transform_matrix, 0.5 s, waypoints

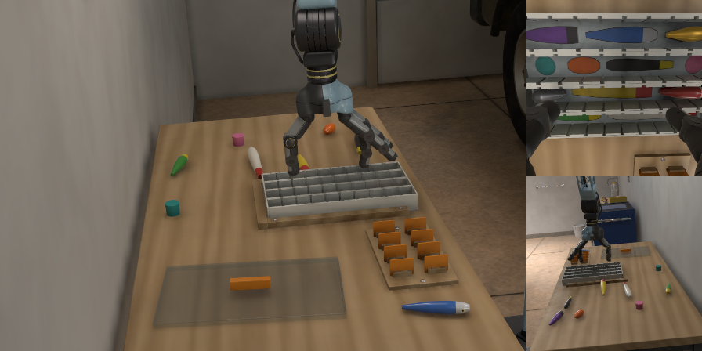R 539 -147 94, -4 1 -100, -90 44 4, 122, tips 0 -74 176, 30 125 156, 0 71 178, -30 125 157. Camera 1320 1208 723, -39 -84 -38, -89 45 -7
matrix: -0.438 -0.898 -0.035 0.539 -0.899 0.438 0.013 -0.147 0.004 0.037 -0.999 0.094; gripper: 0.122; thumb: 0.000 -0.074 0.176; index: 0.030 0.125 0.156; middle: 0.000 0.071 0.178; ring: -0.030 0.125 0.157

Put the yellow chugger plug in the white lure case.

matrix: -0.959 -0.283 -0.014 0.528 -0.283 0.958 0.035 -0.197 0.003 0.037 -0.999 0.108; gripper: 0.089; thumb: 0.000 -0.060 0.176; middle: 0.000 0.050 0.178
